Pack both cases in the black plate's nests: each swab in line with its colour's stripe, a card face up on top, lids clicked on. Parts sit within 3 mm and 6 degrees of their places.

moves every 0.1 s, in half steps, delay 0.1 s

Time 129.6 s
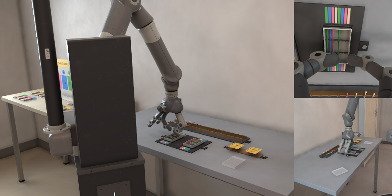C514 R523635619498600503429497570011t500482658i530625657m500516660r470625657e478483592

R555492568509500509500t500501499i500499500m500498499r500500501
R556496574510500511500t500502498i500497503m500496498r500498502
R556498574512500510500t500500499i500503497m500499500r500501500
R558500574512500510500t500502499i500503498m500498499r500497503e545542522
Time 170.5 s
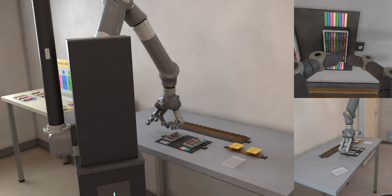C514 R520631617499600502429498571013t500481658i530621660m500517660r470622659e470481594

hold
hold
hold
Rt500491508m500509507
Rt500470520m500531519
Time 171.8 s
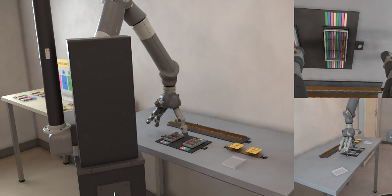C514 R521630617499600501429498571152t500409676i530621660m500590678r470622659e469480593

R552496469t500511500m500488500
R565498460t500510500i500504496m500488500
R569498455t500508499m500489500
R571498454t500507499m500489500
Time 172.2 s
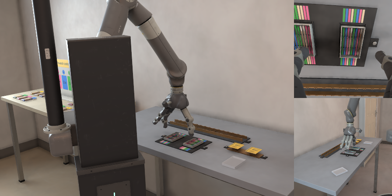C514 R531630611498600501429498571132t500420677i530620661m500576678r470621660e476481591

R571498454t500506499m500489500
R571500454t500507500m500488500
R571500454t500508500m500488500
R571498454500502500500t500508500m500488500e543518491
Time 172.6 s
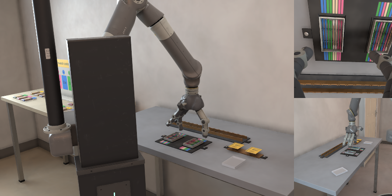C514 R547629601498600501429498570111t500428676i530620661m500562678r470621660e486484589

R571498454t500509500m500488500e543520491
R571498454t500509500m500488500e544520489
R570498453t500509500m500488500e545520486
R570498453502500499500t500510500m500495500e545522483
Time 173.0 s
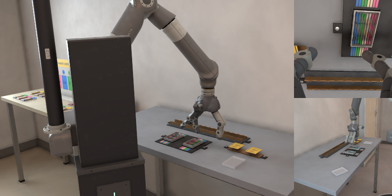C514 R563629590498600502430497571087t500437676i530620661m500547678r470621660e496488586

R571500454t500510500m500495500
R571500454t500510500m500496500
R567500456t500511500
R561504462t500512500
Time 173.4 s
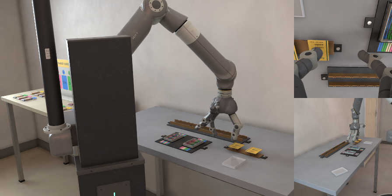C514 R579629580498600502430497571068t500448676i530620661m500540678r470621660e507494582

R544510473t500502499m500495499e535518473
R526514484t500507499i500502498m500486497r500500499e526512476
R510510493t500502500i500505496m500498500r500503497
R502504499t500510499i500503497m500492498r500502498
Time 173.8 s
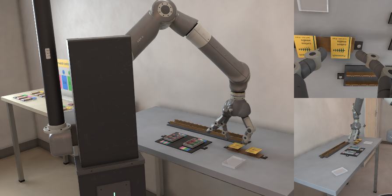C514 R589631573497600502430496571054t500456676i530619662m500533677r470621661e515498577

Rt500502500i500505496m500508501r500505496
Ri500505496m500507501
Rr500505496
Rr500504496
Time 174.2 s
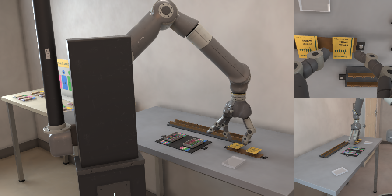C514 R589632573498600502430497571050t500461675i530622660m500534677r470621660e515499577

Rr500502498
hold
hold
R500514500
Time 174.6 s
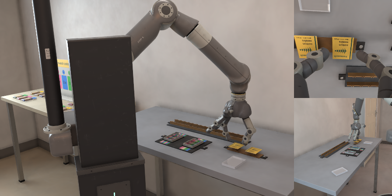C514 R589631573498600502430497571053t500460676i530625657m500537678r470624657e515498577

R500526500
R500530500
R500524500
R499514498
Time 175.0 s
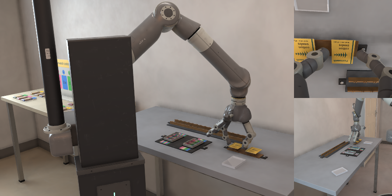C514 R589637573498600502430497571054t500460676i530625657m500537678r470624657e517501577

hold
R498500501
Rt500504500m500496500
Rt500502500i500498502m500497500r500499501
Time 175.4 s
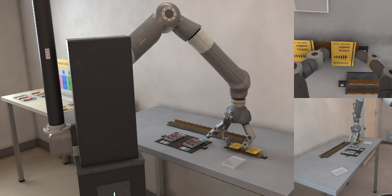C514 R589638573498600502430497571053t500460676i530625657m500537678r470624657e518502577

Ri500496503m500497500r500496504
Ri500499500r500500499
Rt500502500i500499501m500497500r500498501
Ri500503497m500499500r500503498
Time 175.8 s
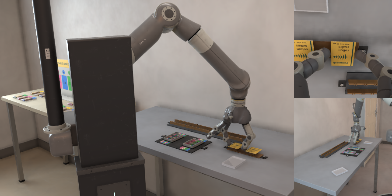C514 R589638573498600502430497571048t500462676i530622659m500534678r470622659e518502577

Ri500499501m500497500r500500501
Ri500501499m500501500r500502498
Rr500501499
hold
hold
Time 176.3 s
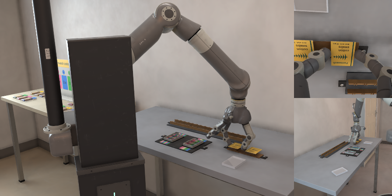C514 R589638573498600502430497571046t500464676i530624657m500534678r470624657e518502577

R500488500
R500478500
R500482500
hold
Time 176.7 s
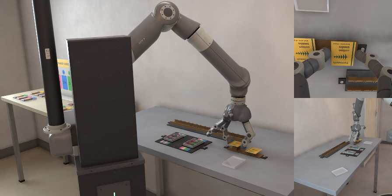C514 R589635573498600502430497571047t500464676i530624657m500534678r470625657e517500577

hold
hold
hold
R488488504
R476478510
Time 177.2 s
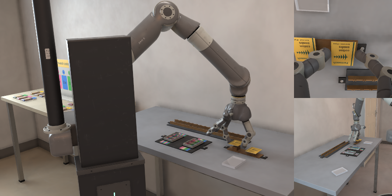C514 R589635573498600502430497571047t500464676i530624657m500534678r470625657e516500577

R454480519
R436490528
R423498535
R419500535
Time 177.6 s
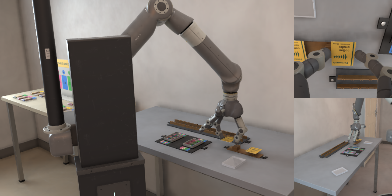C514 R579631578498600503430497571047t500464676i530624657m500534678r470625657e509494578

R419500535e453472518
R420500537e453476518
R422500536e455478514
R423502535
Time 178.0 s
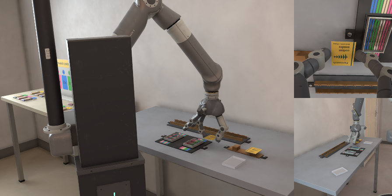C514 R562631586499600502430497571047t500464676i530624657m500534678r470625657e498487582

R431508529
R445516524
R467522515
R486524507
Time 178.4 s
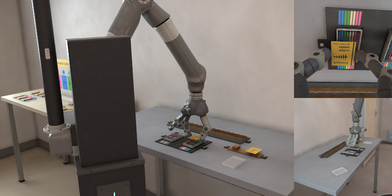C514 R547633592499600502430497571047t500464676i530624657m500534678r470625657e491483584

R498516501
hold
hold
hold
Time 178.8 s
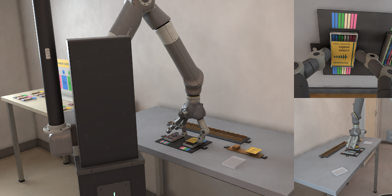C514 R545637593498600502430497571047t500464676i530624657m500534678r470625657e492485585

Rt500495500m500505500
hold
hold
hold
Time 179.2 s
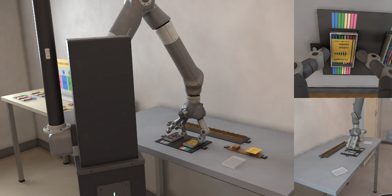C514 R545636593498600502430497571054t500461676i530624657m500538678r470625657e492485585

hold
hold
R507478496t500501500m500499500
R519458488t500504500i500498502m500494499r500497502
R548464471t500500501i500501500m500499500r500500501
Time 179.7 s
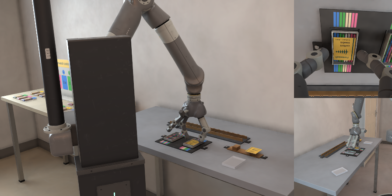C514 R546633592498600502430497571055t500460675i530624657m500538678r470625657e492484584

R576482456
R592494448t500499500
R595496444
R594498443e557536489
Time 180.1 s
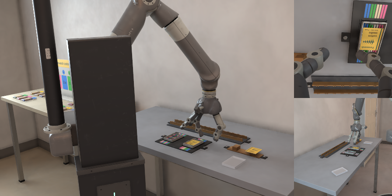C514 R563629583498600502430497571053t500460676i530624658m500537678r470624657e497485580

R595500444
R594500447
R595498444e560536460
R593498445e560538455
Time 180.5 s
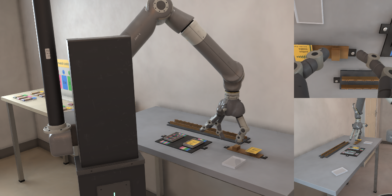C514 R584629570497600502430496571053t500460676i530624658m500537678r470624657e510493576

R590500447e556540456
R568510461e546536458
R543516474e533530472
R520512487
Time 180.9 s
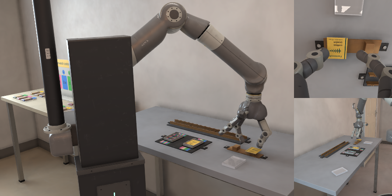C514 R601630560497600502430496571053t500460676i530624658m500537678r470624657e523502566

hold
hold
R498500501500500500500
R500500500
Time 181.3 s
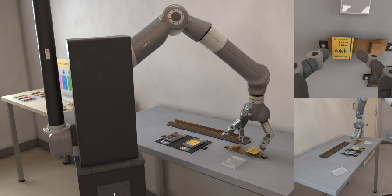C514 R603631559498600502430497571053t500460676i530624658m500537678r470624657e525504565

hold
R500502500
R500514500
R500526500
R500528500
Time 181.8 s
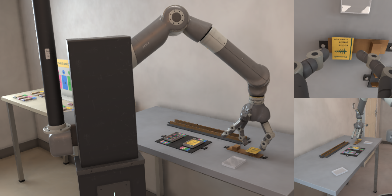C514 R603633559498600502430497571053t500460676i530624658m500537678r470624657e525505565

R500524500
hold
R500504500
hold
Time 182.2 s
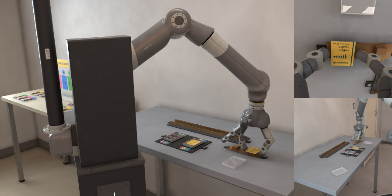C514 R603638559497600502430496571053t500460676i530624658m500537678r470624657e527508565

Rt500504500m500496500
Rt500502500i500499500m500497500r500498502
Rt500503500i500501499r500501500
Rt500502500i500501499m500497500r500499501
Ri500501499r500497503
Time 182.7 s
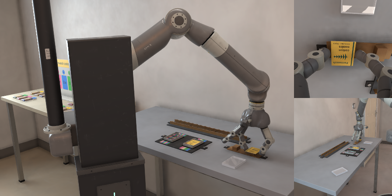C514 R603638559498600502430497571049t500462676i530621660m500535678r470624657e527508565

Ri500503497r500499500
Ri500505496m500501500r500503497
Ri500505496m500501500
Rt500501500r500502498
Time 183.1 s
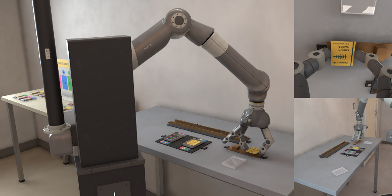C514 R603638559498600502430497571046t500464676i530621660m500533678r470622659e527508565

hold
hold
R499488498
R497478499i500502498
R498484501
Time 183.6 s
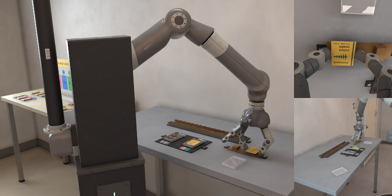C514 R603637559498600502430497571046t500464676i530623658m500534678r470624657e527507565

hold
hold
hold
R498496501
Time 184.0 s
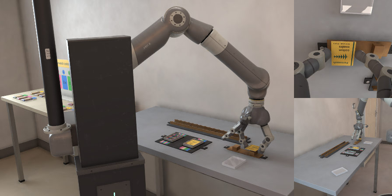C514 R603635559498600502430497571046t500464676i530623659m500534678r470624657e526506565

R492486506
R480478513
R460482527
R442492541
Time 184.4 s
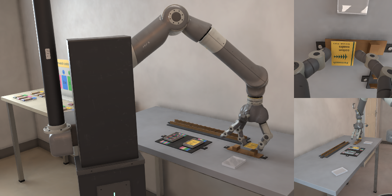C514 R601632561498600503430497571046t500464676i530623659m500534678r470624657e524503565

R433496548
R429498550
R426500549
R427500551
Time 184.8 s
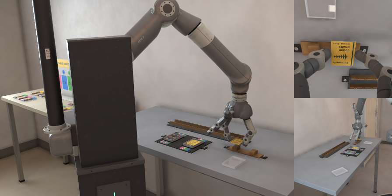C514 R587631571498600503430497571046t500464676i530623659m500534678r470624657e515495570

R429498550
R429500550e457476529
R426500549e457478529
R427500551e457478522
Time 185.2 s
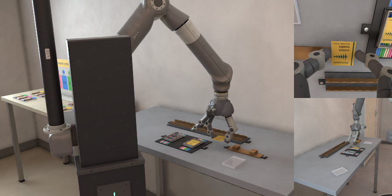C514 R571631582498600502430497571046t500464676i530623659m500534678r470624657e506489575

R429500550e460480518
R429500550
R429500550
R426500549
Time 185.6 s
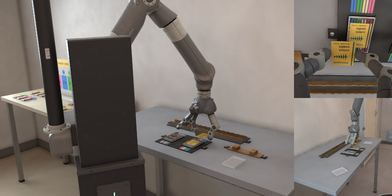C514 R555631593498600502430497571046t500464676i530623659m500534678r470624657e496484580

R429498550
R429500550
R429500550
R432502546
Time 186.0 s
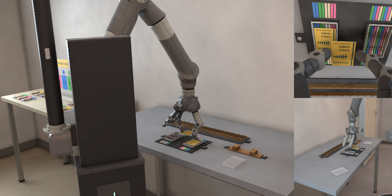C514 R539631604498600502430497571046t500464676i530623659m500534678r470624657e487481583

R440508540
R452516534
R471522522
R488524508
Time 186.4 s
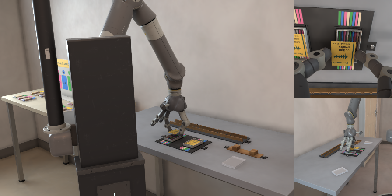C514 R525633613498600502430497571046t500464676i530623659m500534678r470624657e480480587

R498516501
hold
hold
R500498500500502500500
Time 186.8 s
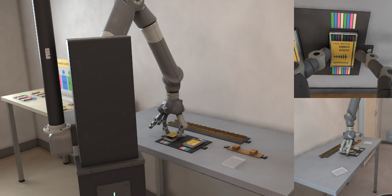C514 R524637614498600502430497571046t500464676i530623659m500534678r470624657e482482589

hold
hold
R500500500500498500500
R502500499
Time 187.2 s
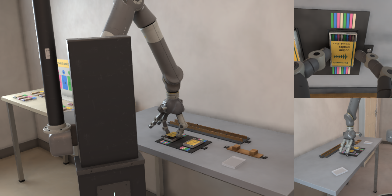C514 R524636614498600502430497572046t500464676i530623659m500534678r470624657e482482589

hold
Rt500496500m500504500
Rt500495500m500505500
hold
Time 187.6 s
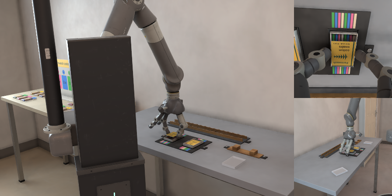C514 R524636614498600502430497571047t500464676i530623659m500534678r470624657e482482589

hold
hold
hold
R498476501
R491454505500502500500t500495500m500504500
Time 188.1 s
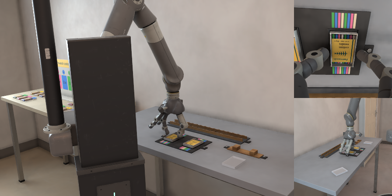C514 R524636614498600502430497571055t500460676i530623659m500539678r470624657e482482589

R467454519500506500500t500487500m500513500
R442468536500510500500t500481500m500518500
R425484550497514499500m500515500
R417494552497516499500
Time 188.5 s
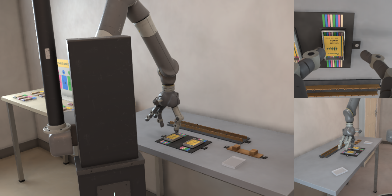C514 R517627619498600503433496574076t500450676i530623659m500549678r470624657e473477585

R413498554500516500500e442500519
R414500556500516500500
R412500556500516500500
R412500556500516500500
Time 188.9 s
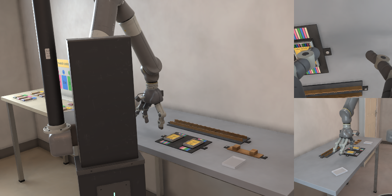C514 R498627631499600502443498582093t500441676i530623659m500557678r470624657e459476590

R411500555500516500500
R411500555501516502500
R413500554501516502500
R414500556500516500500
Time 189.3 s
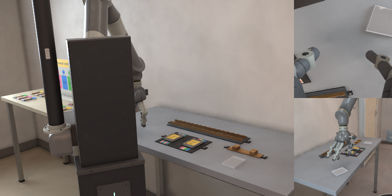C514 R478627643500600502454498589093t500440676i530623659m500557678r470624657e447478593

R416502555500514500500
R420506550501514502500
R442516536501510502500
R468524521500504500500
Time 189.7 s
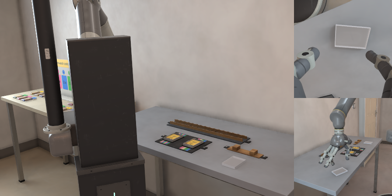C514 R460627655500600501465499594094t500440676i530623659m500557678r470624657e436481597

R488518508501502502500
R498504501
hold
hold
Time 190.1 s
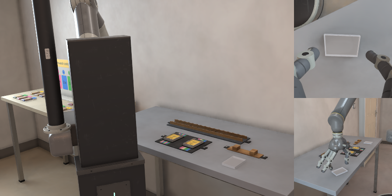C514 R455631658499600501468499595094t500440676i530623659m500557678r470624657e434484600

R501522502
R503542501
R503544501
R500532500500498500500
